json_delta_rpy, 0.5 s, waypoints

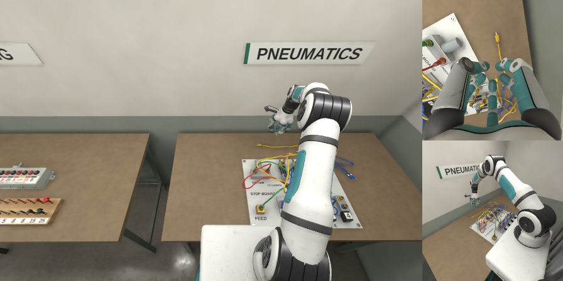R 710 -183 199, 3 11 -99, 26 -96 -10, 29, tips 0 -23 147, 21 -7 147, 13 18 147, -13 18 146, -21 -7 147. Base. Camera 21 186 933, 64 0 -77, 0 -100 0

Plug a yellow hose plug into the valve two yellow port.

{"arm": {"position": {"x": 13.4, "y": 23.4, "z": -104.3}, "rotation": {"roll": 0.5, "pitch": 3.3, "yaw": -19.4}, "grip": 0.21, "thumb": {"thumb_x": 0.0, "thumb_y": -0.7, "thumb_z": 0.0}, "index": {"index_x": 1.3, "index_y": -0.5, "index_z": 0.1}, "middle": {"middle_x": 0.9, "middle_y": 1.1, "middle_z": 0.1}, "ring": {"ring_x": -1.0, "ring_y": 1.1, "ring_z": 0.1}, "little": {"little_x": -2.2, "little_y": -0.6, "little_z": 0.0}}, "base": {"forward": 0.0, "left": -0.2, "turn_left": 0.0}}
